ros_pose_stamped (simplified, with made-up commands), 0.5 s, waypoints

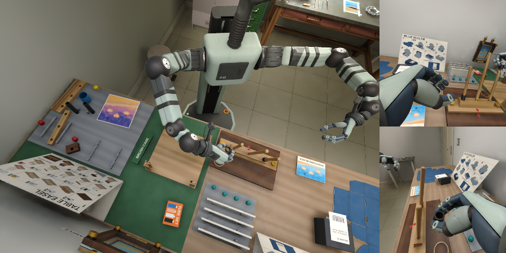R 536 -90 248, -43 63 -65, 86 51 -7, 16, tips 13 23 104, 20 51 105, 5 52 105, -8 37 46. L 500 335 260, -13 -86 -49, -99 16 -3, 20, tips 12 -23 105, 18 -55 105, 4 -55 105, -10 -56 102. Base. Camera 744 -294 962, -41 7 -91, 9 100 3
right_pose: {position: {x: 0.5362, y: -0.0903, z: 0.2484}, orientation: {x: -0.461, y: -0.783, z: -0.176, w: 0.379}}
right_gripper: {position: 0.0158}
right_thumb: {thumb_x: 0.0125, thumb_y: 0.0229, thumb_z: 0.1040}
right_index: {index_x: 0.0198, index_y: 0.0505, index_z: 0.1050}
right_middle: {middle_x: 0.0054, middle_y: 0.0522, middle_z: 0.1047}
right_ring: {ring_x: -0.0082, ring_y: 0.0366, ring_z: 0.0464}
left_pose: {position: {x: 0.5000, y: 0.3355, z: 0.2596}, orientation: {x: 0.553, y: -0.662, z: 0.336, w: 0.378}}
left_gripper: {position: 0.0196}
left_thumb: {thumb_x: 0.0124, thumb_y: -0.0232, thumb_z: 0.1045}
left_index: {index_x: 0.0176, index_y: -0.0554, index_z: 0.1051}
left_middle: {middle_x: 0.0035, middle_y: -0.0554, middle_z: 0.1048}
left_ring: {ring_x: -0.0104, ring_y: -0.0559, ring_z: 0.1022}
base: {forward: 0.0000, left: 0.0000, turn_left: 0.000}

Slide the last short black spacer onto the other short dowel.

right_pose: {position: {x: 0.5409, y: -0.0368, z: 0.2623}, orientation: {x: -0.334, y: -0.841, z: -0.129, w: 0.405}}
right_gripper: {position: 0.0009}
right_thumb: {thumb_x: 0.0130, thumb_y: 0.0309, thumb_z: 0.1023}
right_index: {index_x: 0.0194, index_y: 0.0474, index_z: 0.1038}
right_middle: {middle_x: 0.0050, middle_y: 0.0465, middle_z: 0.1022}
right_ring: {ring_x: -0.0082, ring_y: 0.0366, ring_z: 0.0463}
left_pose: {position: {x: 0.5001, y: 0.3360, z: 0.2592}, orientation: {x: 0.553, y: -0.662, z: 0.336, w: 0.379}}
left_gripper: {position: 0.0191}
left_thumb: {thumb_x: 0.0123, thumb_y: -0.0232, thumb_z: 0.1045}
left_index: {index_x: 0.0176, index_y: -0.0556, index_z: 0.1051}
left_middle: {middle_x: 0.0035, middle_y: -0.0547, middle_z: 0.1049}
left_ring: {ring_x: -0.0105, ring_y: -0.0557, ring_z: 0.1022}
